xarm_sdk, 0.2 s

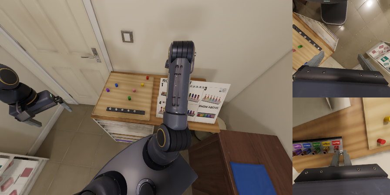R 451 -587 128, 0 0 -100, 81 58 0, 13. L 413 166 324, 0 0 -100, 0 100 0, 110. Base. Head -35 55. Camera 32 -43 739, 47 -33 -82, -58 -82 0
right.set_servo_cartesian([450.8, -586.9, 128.0, 180.0, -0.2, 125.6])
right.set_gripper_position(99)
left.set_servo_cartesian([413.1, 166.1, 324.1, 180.0, -0.1, 180.0])
left.set_gripper_position(850)
base.move(0.0, 0.0, 0.0)
head.move(-35.2, 55.1)

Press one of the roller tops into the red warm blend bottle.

right.set_servo_cartesian([441.4, -610.0, 118.0, 179.9, 0.1, 125.9])
right.set_gripper_position(0)
left.set_servo_cartesian([413.2, 165.9, 324.1, 180.0, -0.1, 180.0])
